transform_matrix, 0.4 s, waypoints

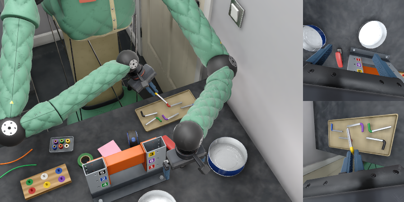R 443 116 900, 23 43 -87, 31 -88 -36, 7. L 882 36 1048, 0 0 -100, 0 -100 0, 110. Camera 1393 -291 2230, -55 23 -80, 39 92 0
right matrix: 0.922 0.309 0.234 0.443 0.185 -0.881 0.435 0.116 0.341 -0.357 -0.870 0.900; gripper: 0.007
left matrix: 1.000 0.000 -0.001 0.882 0.000 -1.000 0.002 0.036 -0.001 -0.002 -1.000 1.048; gripper: 0.110

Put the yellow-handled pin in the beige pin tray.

right matrix: 0.919 0.327 0.221 0.446 0.205 -0.874 0.441 0.119 0.338 -0.360 -0.870 0.881; gripper: 0.000
